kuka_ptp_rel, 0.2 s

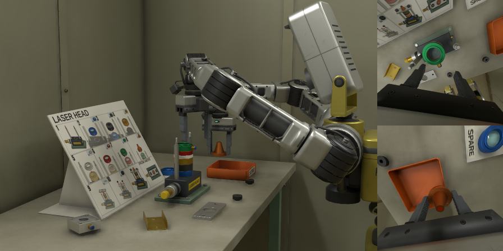R joints 120 52 -113 90 -72 92 -55, 472 -300 78, -1 0 -100, 100 -2 -1, 55. L joints 122 10 -97 71 121 -99 24, 452 12 181, -1 0 -100, -61 -79 0, 70. Torso joints 228. Base. Camera -50 1498 441, 33 -93 -14, -94 -33 0

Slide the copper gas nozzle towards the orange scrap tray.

R: PTP_REL {A1 -0.66, A2 2.07, A3 -1.49, A4 -5.48, A5 -1.33, A6 0.12, A7 -7.53}
R: GRIP(45.4)
L: PTP_REL {A1 -1.63, A2 -2.80, A3 -0.87, A4 -7.44, A5 -1.41, A6 -0.89, A7 -4.65}
